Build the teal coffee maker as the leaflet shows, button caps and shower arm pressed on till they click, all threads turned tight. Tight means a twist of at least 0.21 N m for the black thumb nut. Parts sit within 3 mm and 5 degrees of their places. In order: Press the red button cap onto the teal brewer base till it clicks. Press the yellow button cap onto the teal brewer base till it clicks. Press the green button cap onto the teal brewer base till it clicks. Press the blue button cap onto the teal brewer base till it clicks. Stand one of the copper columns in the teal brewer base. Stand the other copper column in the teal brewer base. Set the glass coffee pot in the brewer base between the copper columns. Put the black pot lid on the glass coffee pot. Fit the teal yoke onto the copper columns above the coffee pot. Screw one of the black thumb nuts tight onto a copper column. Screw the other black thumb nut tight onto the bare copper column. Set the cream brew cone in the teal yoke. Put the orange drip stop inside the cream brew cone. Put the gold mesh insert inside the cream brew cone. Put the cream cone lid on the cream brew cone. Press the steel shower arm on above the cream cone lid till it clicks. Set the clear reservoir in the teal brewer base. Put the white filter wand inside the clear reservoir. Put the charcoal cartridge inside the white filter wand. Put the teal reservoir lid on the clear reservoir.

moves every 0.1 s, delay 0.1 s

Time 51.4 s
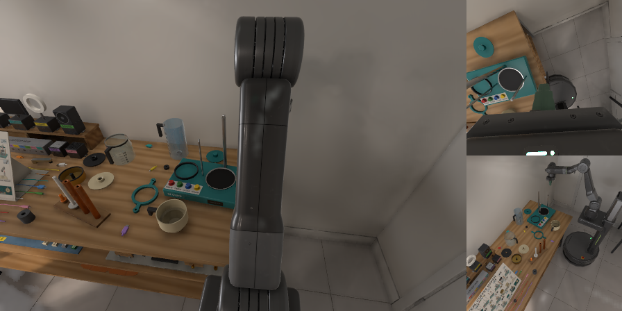C541 R534619423500600500592500462000e513527339

hold
hold
hold
B500505500
B500513500
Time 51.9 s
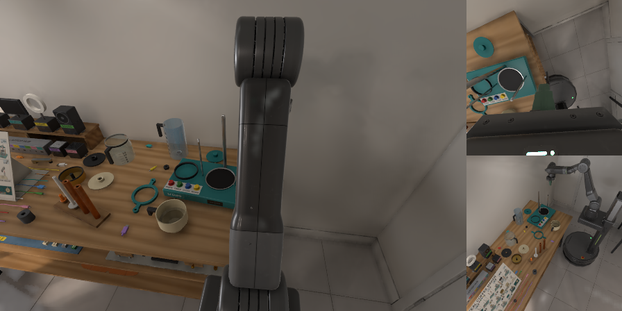C541 R534619423500600500592500462000e512527339

B499522500
B499531501
B499539501
B499545500
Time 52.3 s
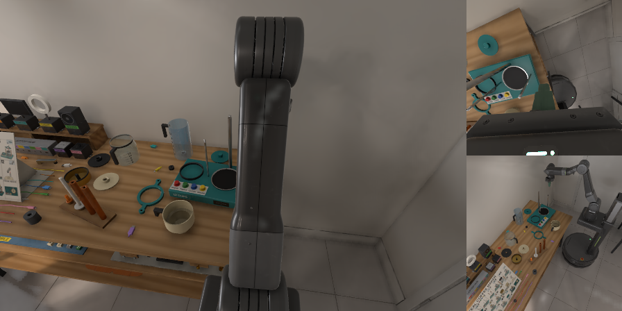C541 R533619423500600500592500462000e511527339

B499551500
B499556501
B498561501
B498565501
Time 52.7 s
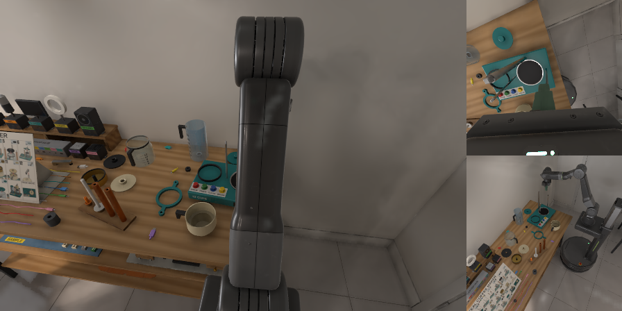C541 R533619423500600500592500462000e512527339

B498567501
B498568501
B498568501
B499568501
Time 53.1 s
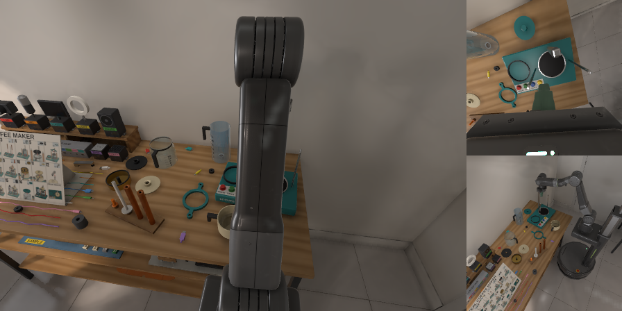C541 R534619423500600500592500462000e512527339

B499566501
B498563501
B498558501
B499553501
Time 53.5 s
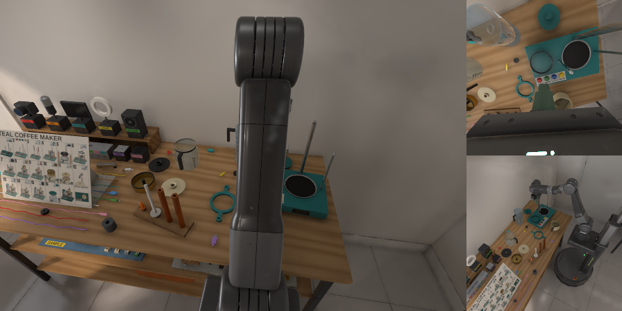C541 R534619423500600500592500462000e513527339

B499547501
B499541500
B499534500
B499525500
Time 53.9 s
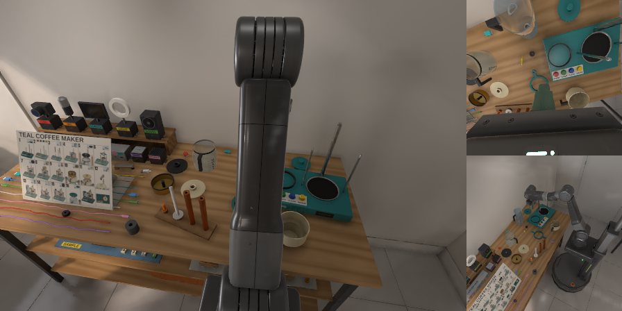C541 R534619423500600500592500462000e513527339

B499517501
B500508500
hold
hold
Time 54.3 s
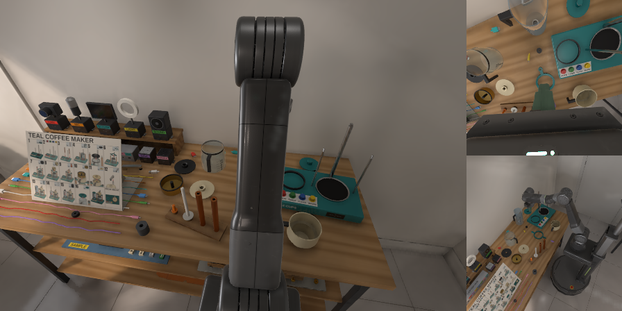C541 R534619423500600500592500462000e513527339

hold
hold
hold
hold
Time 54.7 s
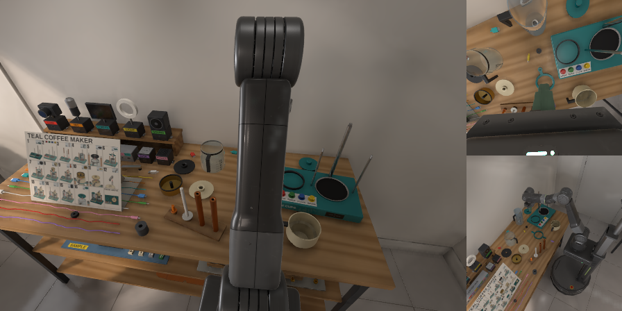C541 R534619423500600500592500462000e512527339

R498500497500500500536
R490503488
R480507477
R472509468
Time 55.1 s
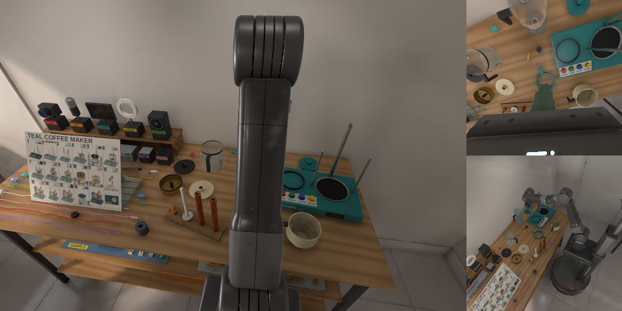C541 R532620421500600500592500461000e511526337

R468511464
R467512463
R467512463
R467512463
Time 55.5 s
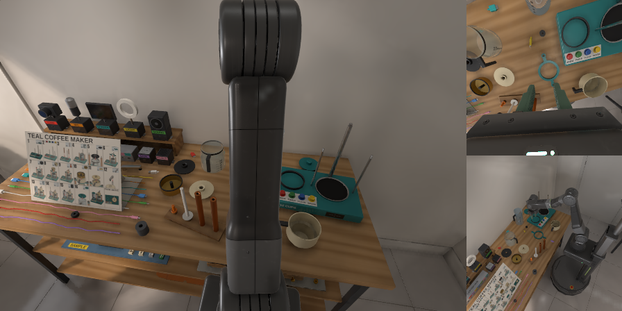C541 R519625406500600500592500462036e507520326

R467512463
R467512463
R467512463
R467512463
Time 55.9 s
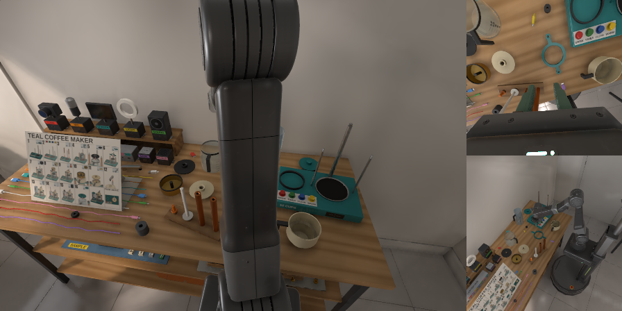C541 R502631388500600500592500462036e502515313

R468512463
R469512464
R470511466
R476509472
